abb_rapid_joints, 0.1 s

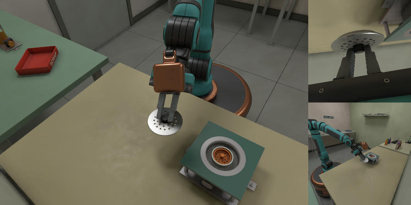R joints -40 -13 120 -2 24 2, 533 399 108, 58 48 -66, -64 77 -1, 20. Camera 716 705 559, -30 -60 -74, -85 52 -7
MoveAbsJ [-40.5,-12.7,120.4,-1.8,23.7,1.7], vmax, fine, tool0;
g_MoveTo 20.5;

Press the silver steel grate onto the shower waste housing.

MoveAbsJ [-47.3,-10.3,116.9,-0.1,24.4,0.2], vmax, fine, tool0;
g_MoveTo 0.3;
